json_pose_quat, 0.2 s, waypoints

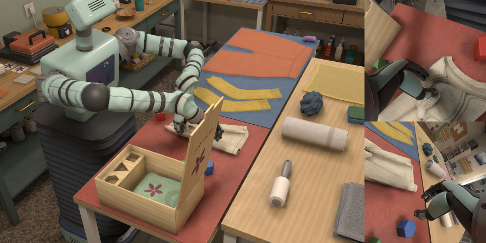R 620 -44 113, 13 -7 -99, 67 74 4, 32, tips 13 17 105, 18 62 105, 3 62 105. L 437 85 30, 2 39 -92, 5 92 39, 33, tips 13 -16 104, 18 -62 105, 3 -62 105. Base. Camera 1076 -1083 1004, -39 71 -58, 89 46 -3
{"right": {"position": [0.620, -0.044, 0.113], "rotation": [0.072, 0.359, 0.930, -0.009], "gripper": 0.032, "thumb": [0.013, 0.017, 0.105], "index": [0.018, 0.062, 0.105], "middle": [0.003, 0.062, 0.105]}, "left": {"position": [0.437, 0.085, 0.030], "rotation": [0.003, 0.026, 0.979, 0.201], "gripper": 0.033, "thumb": [0.013, -0.016, 0.104], "index": [0.018, -0.062, 0.105], "middle": [0.003, -0.062, 0.105]}, "base": [0.000, 0.000, 0.000]}

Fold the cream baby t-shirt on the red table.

{"left": {"position": [0.437, 0.084, 0.038], "gripper": 0.028, "thumb": [0.013, -0.023, 0.104], "index": [0.018, -0.059, 0.105], "middle": [0.003, -0.061, 0.105]}}
